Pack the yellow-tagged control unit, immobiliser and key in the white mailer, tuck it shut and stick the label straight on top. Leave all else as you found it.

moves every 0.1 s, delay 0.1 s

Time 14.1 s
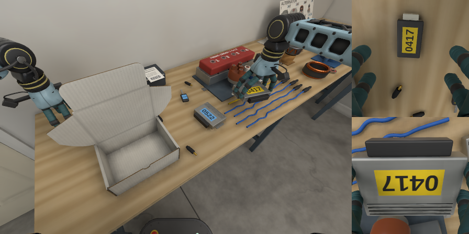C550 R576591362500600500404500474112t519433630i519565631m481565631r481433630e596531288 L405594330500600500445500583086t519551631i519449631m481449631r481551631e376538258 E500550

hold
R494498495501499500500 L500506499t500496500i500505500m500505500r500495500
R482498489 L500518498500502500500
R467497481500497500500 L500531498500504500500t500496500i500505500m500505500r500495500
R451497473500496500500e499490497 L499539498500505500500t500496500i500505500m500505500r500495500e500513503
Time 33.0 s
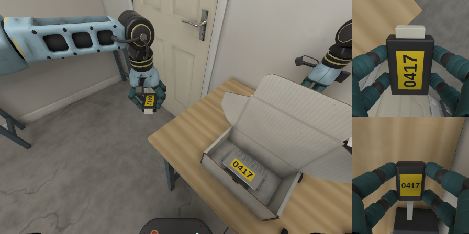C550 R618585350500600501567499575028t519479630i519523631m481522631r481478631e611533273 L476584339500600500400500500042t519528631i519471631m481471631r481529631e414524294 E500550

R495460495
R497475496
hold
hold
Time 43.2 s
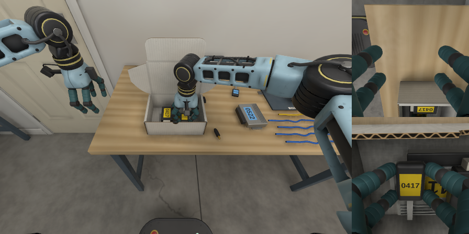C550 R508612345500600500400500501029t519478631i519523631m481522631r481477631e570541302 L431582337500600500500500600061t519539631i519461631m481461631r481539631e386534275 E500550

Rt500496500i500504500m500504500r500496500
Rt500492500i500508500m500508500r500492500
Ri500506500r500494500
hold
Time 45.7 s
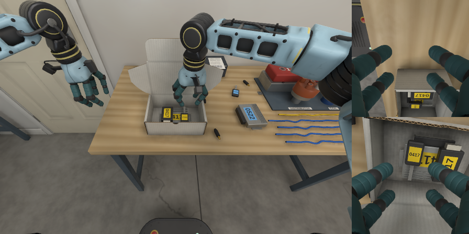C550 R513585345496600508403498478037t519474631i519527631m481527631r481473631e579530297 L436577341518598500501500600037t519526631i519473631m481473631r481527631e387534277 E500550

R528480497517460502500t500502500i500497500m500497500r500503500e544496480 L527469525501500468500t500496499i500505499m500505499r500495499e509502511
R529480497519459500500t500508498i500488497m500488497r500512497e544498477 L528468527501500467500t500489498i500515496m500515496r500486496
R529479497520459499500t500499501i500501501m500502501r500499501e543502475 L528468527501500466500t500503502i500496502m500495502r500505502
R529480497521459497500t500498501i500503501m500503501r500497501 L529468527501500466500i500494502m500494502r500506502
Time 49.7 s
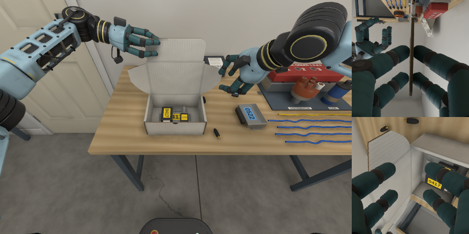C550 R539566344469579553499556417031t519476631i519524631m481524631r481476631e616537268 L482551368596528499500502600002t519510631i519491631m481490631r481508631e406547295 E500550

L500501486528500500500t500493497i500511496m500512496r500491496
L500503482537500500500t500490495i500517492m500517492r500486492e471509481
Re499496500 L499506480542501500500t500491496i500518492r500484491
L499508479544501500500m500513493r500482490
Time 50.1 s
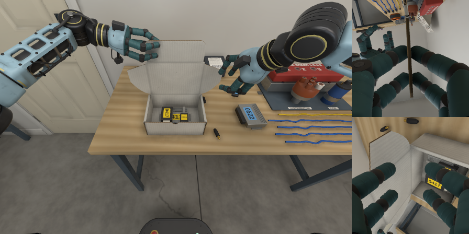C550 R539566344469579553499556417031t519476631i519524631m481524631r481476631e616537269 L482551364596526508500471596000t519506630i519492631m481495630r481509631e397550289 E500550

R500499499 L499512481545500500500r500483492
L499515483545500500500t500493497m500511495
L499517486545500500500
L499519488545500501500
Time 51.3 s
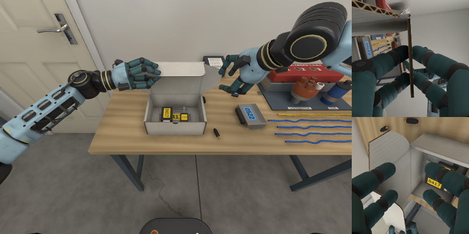C549 R539566344469579553499556417031t519476631i519524631m481524631r481476631e616536269 L482566355596495526500402480000t519507630i519493631m481495630r481509631e390578275 E500550

L500511494520500500500
L500507487
L500506476
L499508468
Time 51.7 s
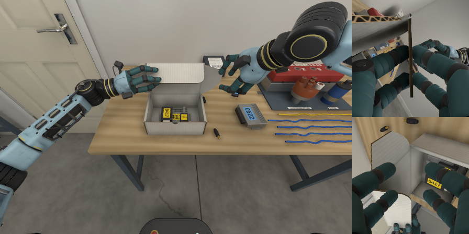C550 R539566344469579553499556417031t519476631i519524631m481524631r481476631e616536268 L482570353596487524500412453000t519507630i519493631m481494631r481508631e392585272 E500550

L499510462498500499500
L500513460495501499500
L500514459489501499500
L500516460484501500500m500512494
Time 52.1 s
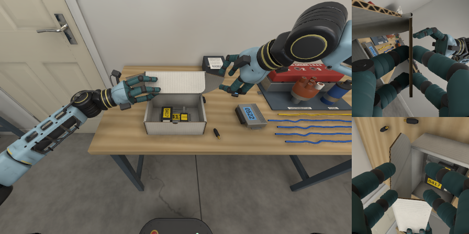C550 R539566344469579553499556417031t519476631i519524631m481524631r481476631e616536269 L482573341596487525500411455000t519507631i519493631m481494631r481508631e387585262 E500550

L500517462481501500500
L500519464479501500500
L500521468479501500500
L500523471479501500500
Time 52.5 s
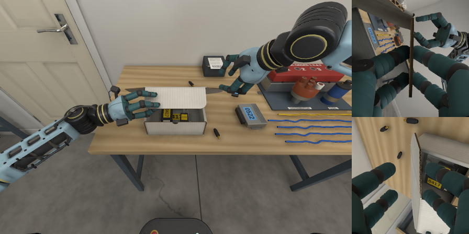C550 R539566344469579553499556417031t519476631i519524631m481524631r481476631e616536269 L482579329596493527500403474000t519508631i519494631m481493631r481507631e381581254 E500550

L500521477482501500500
L500518483486500500500
L500511489491500500500i500514492m500514493r500486492
L500506494
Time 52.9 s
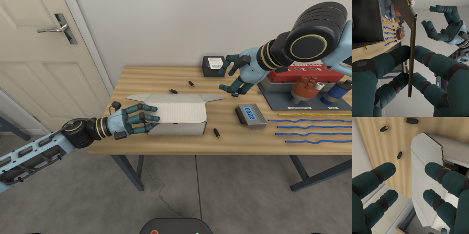C550 R539566344469579553499556417031t519476631i519524631m481524631r481476631e616536269 L482585322596498528500400494000t518508631i519494631m481492631r481506630e378578250 E500550

hold
L500501498499501500500
hold
hold
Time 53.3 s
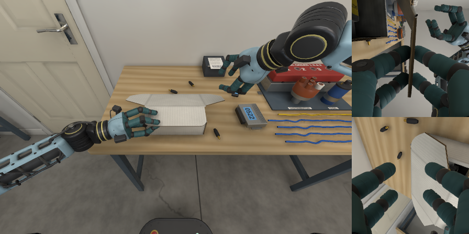C550 R539566344469579553499556417031t519476631i519524631m481524631r481476631e616536268 L482586321596499527500400496000t518508631i519494631m481492631r481506630e378578250 E500550

hold
L500496501t500495498i500507497m500508497r500493497
L499491503t500501500i500500501m500501500r500500499
L499482509499500500500t500502500i500498500m500498500r500502500e498490510
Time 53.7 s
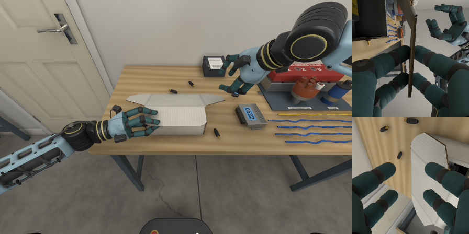C550 R539566344469579553499556417031t519476631i519524631m481524631r481476631e616536269 L482586322596499527500400496000t518509631i519494631m481492631r481507631e378577250 E500550

L497474514t500504500i500496500m500496500r500504500
L494468520499500500500t500510499i500488499m500489499r500510500
L488467521t500516499i500484500m500485499r500515500
L479474516m500488500
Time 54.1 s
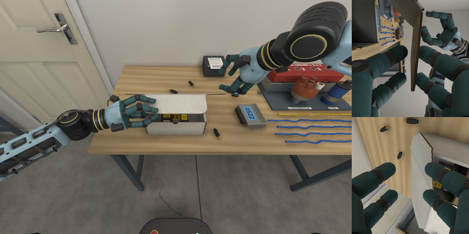C550 R539566344469579553499556417031t519476631i519524631m481524631r481476631e616536269 L481578327596499527500400497014t518517631i519487631m481485631r481514631e378574254 E500550

L469482507t500505500r500507500
L461487501t500499501m500498500
L458488499503499503500
L467485501512497510500
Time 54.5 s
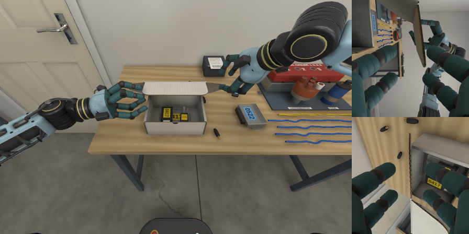C550 R539566344469579553499556417031t519476631i519524631m481524631r481476631e616536268 L469571330596500527501400497032t518525631i519476631m481476631r481523631e374566250 E500550

L479483503523495519500
L490480505530495526500
L495479506533496530500
L497478507534498532500
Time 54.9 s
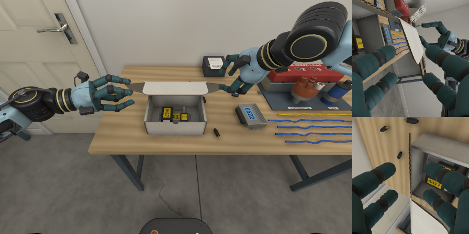C550 R539566344469579553499556417031t519476631i519524631m481524631r481476631e616536269 L463566332593515534526409469032t518524631i519476631m481476631r481523631e372558247 E500550

L498478507533500533500
L498478508532502534500
L497479508531504535500
L497482509530506536500
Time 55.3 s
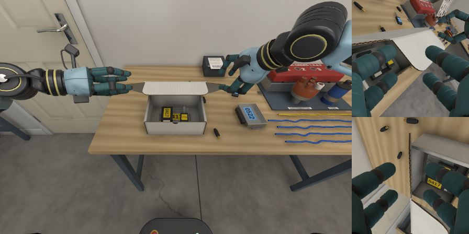C550 R539566344469579553499556417031t519476631i519524631m481524631r481476631e616536269 L462559334584535542555442440032t518524631i519476631m481476631r481524631e373557251 E500550

L497485509529507537500
L497492509528509537500
L497497509526511538500
L497505510524513538500
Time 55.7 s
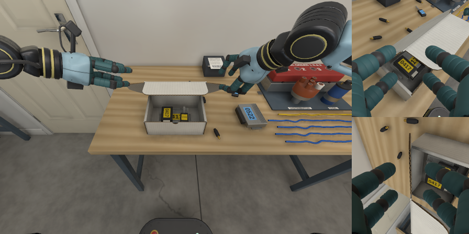C550 R539566344469579553499556417031t519476631i519524631m481524631r481476631e616536269 L461556338569553549562491422032t518524631i519476631m481476631r481524631e376558259 E500550

L497510510522515539500
L497514510519517539500e513498527
L497516510517518539500
L498516509515519539500
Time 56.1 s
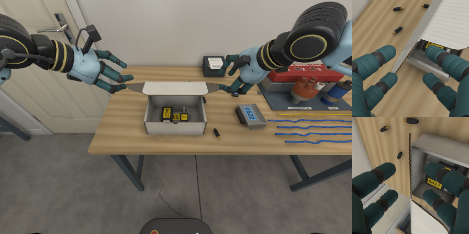C550 R539566344470579553499556417031t519476631i519524631m481524631r481476631e616536268 L460561342552568552540534415032t518524631i519476631m481476631r481524631e380559268 E500550

L498515508513519537500
L498512507510516531500
L499510506507513524500
L499506503504508515500
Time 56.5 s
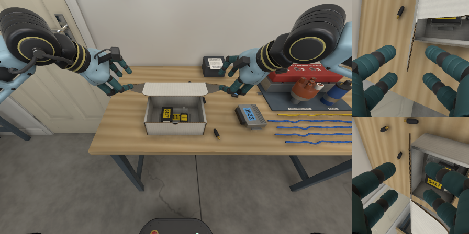C550 R539566344469579553499556417031t519476631i519524631m481524631r481476631e616536268 L459566345535577553506555416032t518524631i519476631m481476631r481524631e384558275 E500550

hold
hold
hold
hold
R496509505t500505500i500495500m500495500r500505500 L504508505t500494500i500505500m500505500r500496500
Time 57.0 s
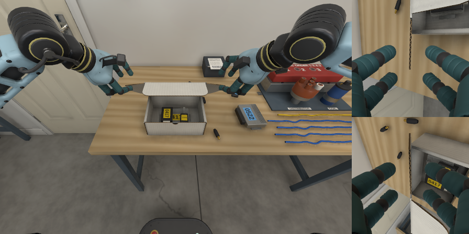C550 R539566344469579553499556417031t519476631i519524631m481524631r481476631e616536268 L458567345531579553500556417032t518524631i519476631m481476631r481524631e385558276 E500550

R492519512 L507517512
R489528518t500505500i500495500m500495500r500505500 L510526517500501500500t500494500i500505500r500496500
R488531521t500505500i500495500m500495500r500505500 L511529520t500494500i500505500m500505500r500496500
R488529519t500505500i500495500m500495500r500505500 L511528518t500494500i500505500r500496500
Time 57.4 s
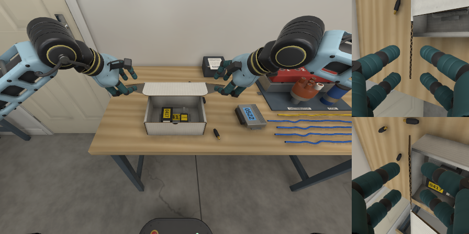C550 R537573348469579553499556417021t519482631i519519631m481519631r481481631e614537271 L461573349531579553499556417020t518517631i519481631m481481631r481520631e386560278 E500550

R490525516t500505500i500495500m500495500r500505500 L510523515500500500500t500494500i500505500m500504500r500496500
R493517510t500505500i500495500m500495500r500505500 L507516509t500494500i500505500m500505500r500496500
Rt500505500i500495500m500495500r500505500 Lt500494500i500505500r500496500
R499503501t500505500i500495500m500495500r500505500 Lt500494500i500505500m500504500r500496500
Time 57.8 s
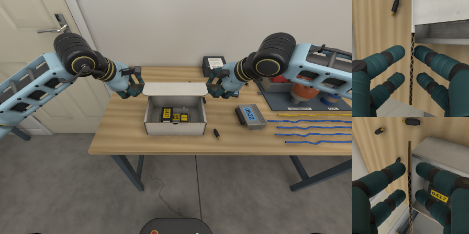C550 R534581354469579553499556417007t519489631i519512631m481512631r481488631e611539277 L464581354531579553499556417005t518509631i519488631m481487631r481514631e390563281 E500550

Rt500505500i500495500m500495500r500505500 L500500499i500505500m500505500r500496500
Rt500506500i500495500m500495500r500505500 L500500499t500499499i500505500r500496500
Rt500501500i500495500m500495500r500500499 L500500500i500500499m500505500r500496500
R500500500t500503498i500496498m500497498r500504498 Lt500499499m500505500r500496500
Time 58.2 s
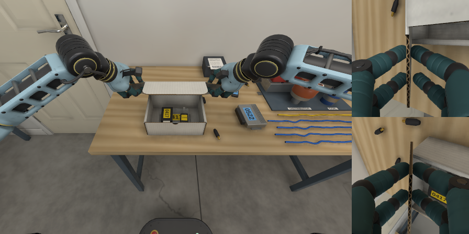C550 R534581354469579553499556417000t519493632i519509632m481508632r481491631e611539277 L464581354531579553499556417001t518508631i519491632m481491631r481510631e390563281 E500550

R500500500499501500500t500507496i500490495m500491495r500510495 L500500500499499500500m500501500r500496500
R499500499495505502500t500511494i500485492m500486492r500516492 L500500499496495498500i500501500m500501500r500499500
R499500499491511504500t500511495i500485492r500516493 L500500499491490496500t500495497i500508497m500508496r500494497
R499499498484517508500 L501500499484483492500t500491496i500513495m500515493r500489495
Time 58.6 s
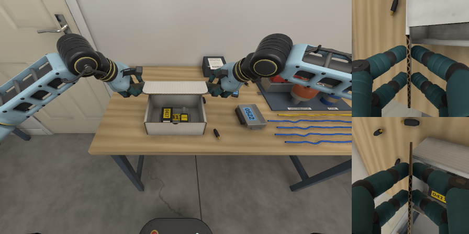C550 R533581354471581551494552415000t519494631i519507631m481506630r481493630e610539278 L464581354530581551504552415000t518507631i519491631m481492632r481508631e391563282 E500550

R498499498479523510500 L502499499478477489500t500489495i500516493m500518491r500486493
R497499498475526513500m500486493r500513494 L503499498475474487500i500514493
R496499498474527514500 L504499498474473486500i500513494
R495499498473527515500e485496513 L505498498473473486500i500512494
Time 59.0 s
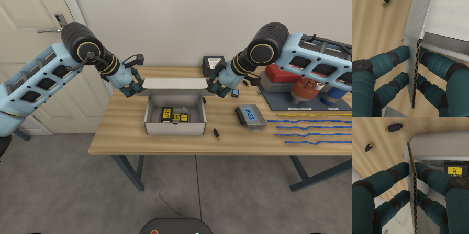C550 R533581353471588538465527410000t519493631i519507631m481508631r481494630e606538282 L465581354530588537533526409000t518507631i519493630m481492631r481507630e396563286 E500550

R494498498473527515500 L506498498473473485500
R493498499473527516500 L507498499473473484500
R492498499474527517500 L507498499474472483500
R492499499476527518500r500511495 L508499499476472482500
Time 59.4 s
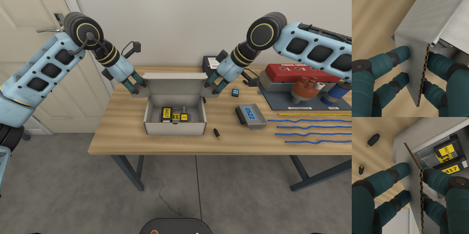C550 R531580353463590521437491423000t519493631i519508631m481508631r481494629e603537285 L466580354538590520562491422000t518507631i519493629m481492631r481507631e400563290 E500550

R491500498478527519500 L509500498478472481500
R490501496482528520500 L510501496482473480500i500511496m500518491
R489502495485528521500i500484492m500484492r500509497 L510502495485473479500
R488502494488528520500e513507489 L511502494488472480500
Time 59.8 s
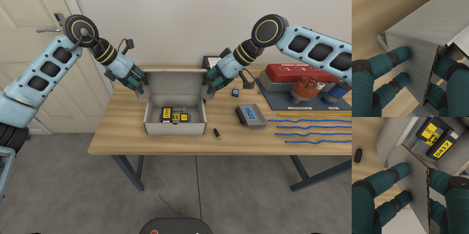C550 R528579353450585516423464447000t519493631i519508631m481509631r481495629e603540285 L469579353551585515576464446000t518507631i519493629m481492631r481508631e400565290 E500550

R488502495490528518500 L512503494490472482500i500510497m500517491r500485492
R489503495494525515500 L511503494493475486500
R490504495497521511500 L510504495496479489500
R492505494500513508500i500482490m500481491r500508498 L508505494500487492500
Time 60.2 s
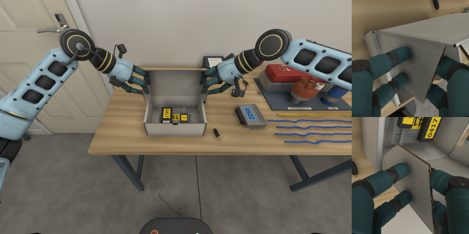C550 R525580352442576529418446479001t518492631i519509632m481511631r481494628e609541280 L472579353558577528581446478000t518509632i519493629m481491631r481508631e395570284 E500550

R495506493503506505500 L505507493503494494500t500487494i500509498m500519491
R497509491508501504500 L504510491508500496500
R497512489512498504500r500507499 L503513488512502496500
R497514487515498504500 L503515487514502496500
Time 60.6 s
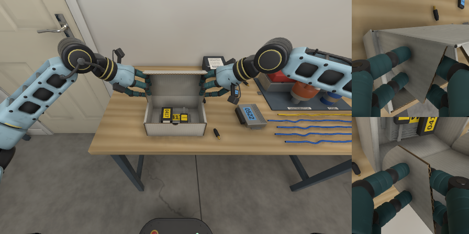C549 R525581351444573540418447480001t518492631i519509632m481511631r481494628e612542277 L473581351557572539582447478000t518509632i519493629m481491631r481508631e391572280 E500550

R498516487516497503500 L503516487515502496500
R497517488516497503500 L503518487516503497500
R497518488516497503500 L502518488516503497500i500508499r500484491
R497519489516497503500 L502519488516503497500
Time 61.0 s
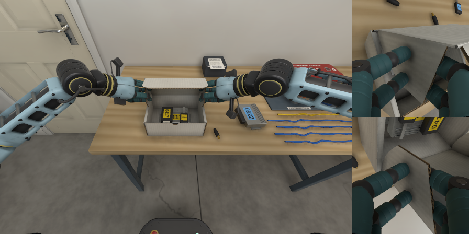C549 R525585347444563553417453469001t518492631i519509631m481511631r481494629e616545272 L473585348557563553582452468000t518509631i519493629m481491631r481508631e386574272 E500550

R497519489516497503500 L503519489516503497500
R497519490516497503500 L503520490515503497500
R497519490516497503500 L503520491515504497500
R497518492513497503500 L503518492513504497500
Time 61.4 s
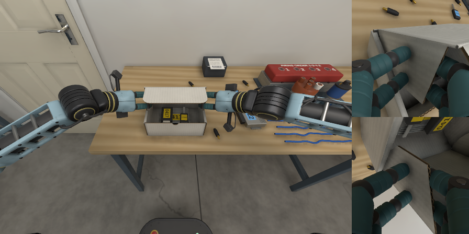C549 R525590345444553564417459461001t518492631i519509631m481511631r481495629e618549269 L473589346557552563582459460000t518509632i519493629m481491631r481508631e383576266 E500550

R497515493510496503500 L503516493510504497500
R497511495506496502500t501512494m499480490r500506499
L503508497501504498500
hold
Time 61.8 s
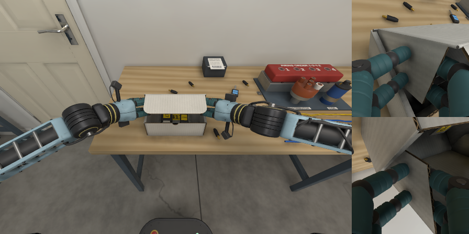C549 R525593344444543570417465456001t518492631i519509631m481511631r481494629e619556265 L473593344558543569582465454000t518510632i519493629m481491631r481508631e381578260 E500550

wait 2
Rt501509496i499486493m499484493r500505499 Lt500489495i500505499m500515493r500488493
Rt500503499i500495498m500495498r500502500 Lt500496499i500502500m500505498r500496498
Rt500499500i500501500m500501500r500499500 Lt500501500i500499500m500499500r500501500
R497503499498497502500t500497500i500503500m500503500r500497500 Lt500503500i500497500m500497500r500503500
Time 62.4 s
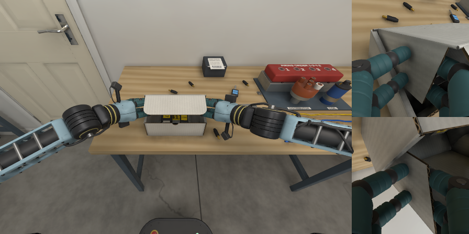C549 R525593343443543570418465455002t518491631i519509632m481512631r481494629e619556265 L473593344558543569581464454002t518511632i519493629m481490631r481509631e381578259 E500550

Rt500495500i500505500m500504500r500495501 Lt500504500i500495501m500495500r500504500
Rt501491500i500510499m500508499r500488501 Lt500509499i500488501m500491499r500510499
Rt501491500r500487502 Lt500509499i500486502m500490500
Rt501491500i500505499m500503499r500487501 Lt500504499i500488501m500490500r500506499
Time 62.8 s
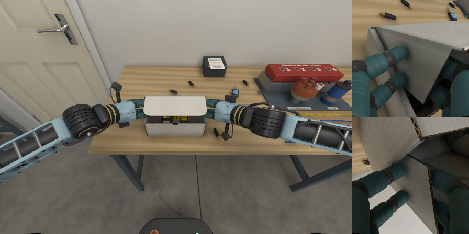C549 R524594343441543569419462455016t518485630i519517631m481518631r481486630e619555265 L473594343560544567580462453017t518518631i519484630m481486630r481516631e381577259 E500550

R499500497499499500500t501492501i500501500r500496501 L501500497499501500500i500498501m500490501r500501500
R500500488494499500500m500499500r500501500 L500500489495501500500i500501500m500495501r500499500
R501500478487499500500t501500500i500495499m500496499r500505499 L499500479489501500500t500495499i500509498m500505500r500492498
R501499467481500500500t501505499i500491497m500492498r500508498e505483490 L499499469483501500500i500508498m500507499r500492498e495490496
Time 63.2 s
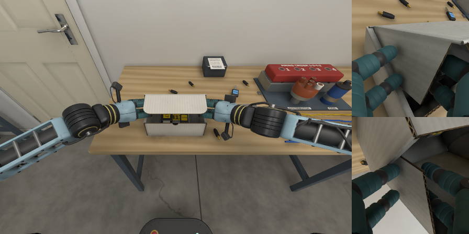C550 R524593341441545567420461455023t518480630i519519631m481519631r481480631e620554263 L473593342561545565579460454025t518520631i519479631m481482629r481519631e380576258 E500550

R502498461478500500500t501506499i500491497m500492498r500508498 L499498463479501500500i500507498m500507499r500493498e490480496
R508495464477500500500 L496495464478500500500t500502501i500497501m500495502r500505501
R517490472476500500500t500496502i500506502m500505502r500496502 L489492469478500501500i500496502r500507502
R531483483476499500500 L475487480478500501500r500506502
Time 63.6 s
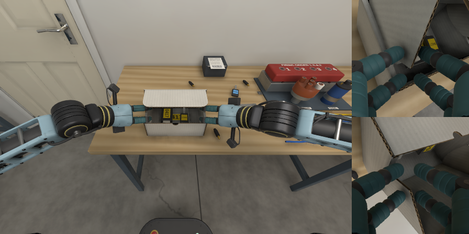C549 R525593330441560554419451467009t519486629i519511628m481512629r481487629e622549258 L472593331561559553579451464017t518517630i519484630m481485630r481515630e377569257 E500550

R541473491476500499500 L461480492478501501500i500498501
R537459495479502495500 L454473506478501502500
R525446495483505488500 L455469518478501504500
R509436494487508482500 L460465533478500507500
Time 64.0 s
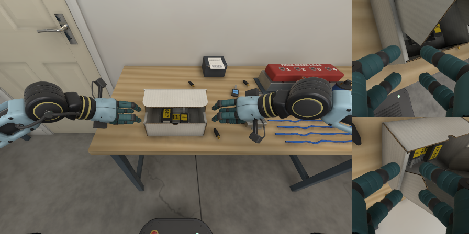C549 R537584327444573538418446482021t519481631i519518631m481518631r481482631e623546254 L460587329559572537580445478021t518519631i519481631m481481631r481519631e375563256 E500550

R497432494490511477500i500501500e478456540 L466464546478500510500
R492438494494511478500e474453538 L472464553479500513500
R492449494496509481500 L477466553480500514500
R496467495498506488500 L482470545484499513500
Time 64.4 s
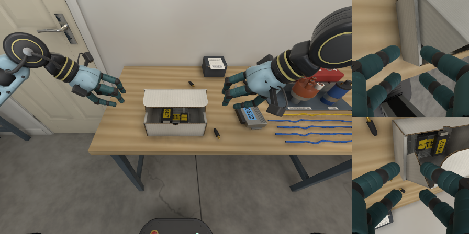C550 R538563325467588534406466497022t519481631i519519631m481518631r481481631e617532265 L448576343551584517586449492021t518519631i519481631m481481631r481519631e387563278 E500550

L487475534487499511500e538469543
L492484520e524475526
R500498498
L498497503
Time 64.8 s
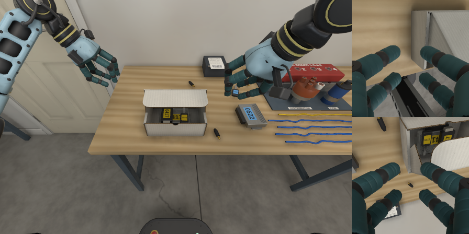C550 R537557324475591533404473501022t519481631i519519631m481518631r481481631e614528267 L444569354542591504591458499021t518519631i519481631m481481631r481519631e397555289 E500550

hold
hold
hold
hold
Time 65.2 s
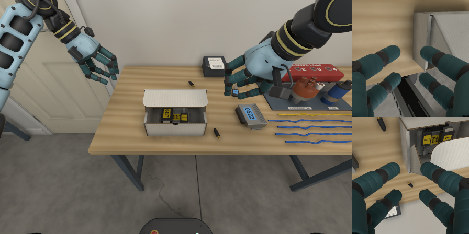C550 R537557324475591533404473501022t519481631i519519631m481518631r481481631e614528267 L444569355541591505591459499021t518519631i519481631m481481631r481519631e397555289 E500550

Rt500505500i500496500m500496500r500504500 L514500500500500502500t500496500i500504500m500505500r500496500
R498500499t500504499i500495499m500495499r500506499 L529500502500500504500t500497499i500505499m500505499r500495499
R487502498t500503500i500496500m500497500r500503500 L549501505500500506500t500497500i500504500m500504500r500497500
R472504498t500504499i500495499m500495498r500505498 L562501507500500507500t500497499i500505498m500505498r500495498
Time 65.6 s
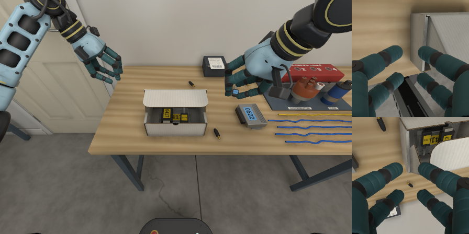C550 R537557324475591533404473501015t519485631i519516631m481515631r481485631e614528267 L449569355539592505592461499015t518516631i519484631m481485631r481515631e399554291 E500550

R453507496t500499500i500501500m500501500r500501500 L572502508500500508500t500501500i500499500m500499500r500501500
R438508495500499500500t500500501i500500501m500500501r500499500e462479534 L576502507501500508500t500497499i500505498m500506498r500494498
R429510494t500499501i500501501m500501501e453477537 L578502507501499508500t500501501i500498501m500498501r500502501
R428510493e448478535 L577502506501499508500t500497499i500504499m500504499r500496499
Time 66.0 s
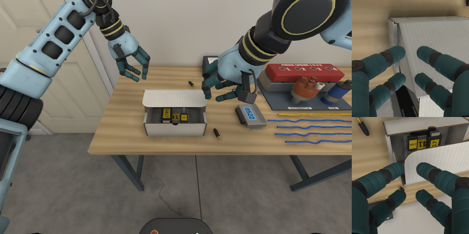C550 R518560323475591533404474501013t519485631i519515631m481514631r481486631e602522278 L475570358529596504596471499010t518514630i519488630m481488630r481512630e418550300 E500550

R438512494 L569502504501499507500t500493498i500510497m500509497r500491497
R453515495 L557504501501500506500t500501501i500498501m500498501r500502501
R472520497 L537509493501500504500
R486524498 L520514486
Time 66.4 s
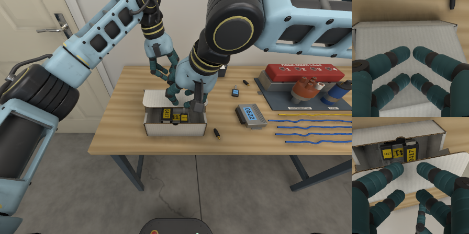C550 R501565322475591533404474501013t519485632i519515631m481514631r481485631e589518287 L495571359521598505598479500008t518513631i519489630m481489630r481511630e436546303 E500550

R495526498 L507513485
R498526497 L501510489
R499523497 L500505493
R500520498e501505502 L500503495
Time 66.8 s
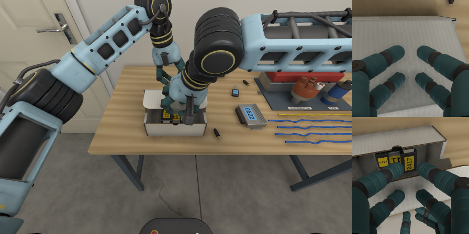C550 R500574321475591533404473501013t519485632i519515631m481514631r481485631e589521289 L497575356521598505598479500013t518515631i519486631m481486631r481514631e434549304 E500550

R500517500r500500501 L500502496
R500516501 L499502496
R500516502 L499502496
R500516503 L500502496
